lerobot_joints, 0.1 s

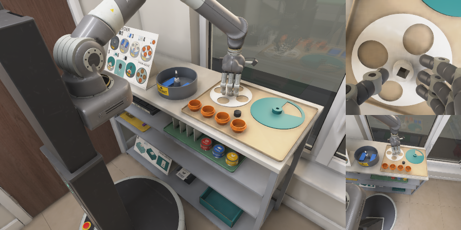R joints -7 61 -41 86 29 61 94, 633 -214 48, -3 -1 -100, -93 -36 3, 49, tips 0 -37 176, 30 35 178, 0 35 178, -30 35 178. Torso joints 825. Base. Camera -212 -649 649, 54 56 -63, 66 -75 -9
{"j1.pos": -7.2, "j2.pos": 61.1, "j3.pos": -41.2, "j4.pos": 86.5, "j5.pos": 29.2, "j6.pos": 60.6, "j7.pos": 93.7, "grip.pos": 32, "thumb_x.pos": 0.0, "thumb_y.pos": -37.3, "thumb_z.pos": 175.9, "index_x.pos": 30.3, "index_y.pos": 35.3, "index_z.pos": 178.4, "middle_x.pos": 0.0, "middle_y.pos": 35.0, "middle_z.pos": 178.3, "ring_x.pos": -30.3, "ring_y.pos": 35.3, "ring_z.pos": 178.2, "t1.pos": 824.5, "forward.pos": 0.0, "left.pos": 0.0, "turn_left.pos": 0.0}

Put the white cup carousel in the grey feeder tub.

{"j1.pos": -6.9, "j2.pos": 62.2, "j3.pos": -40.5, "j4.pos": 86.3, "j5.pos": 30.4, "j6.pos": 59.2, "j7.pos": 93.7, "grip.pos": 28, "thumb_x.pos": 0.0, "thumb_y.pos": -31.6, "thumb_z.pos": 174.9, "index_x.pos": 30.3, "index_y.pos": 31.2, "index_z.pos": 177.9, "middle_x.pos": 0.0, "middle_y.pos": 31.6, "middle_z.pos": 177.7, "ring_x.pos": -30.3, "ring_y.pos": 31.9, "ring_z.pos": 177.6, "t1.pos": 824.7, "forward.pos": 0.1, "left.pos": 0.0, "turn_left.pos": 0.0}
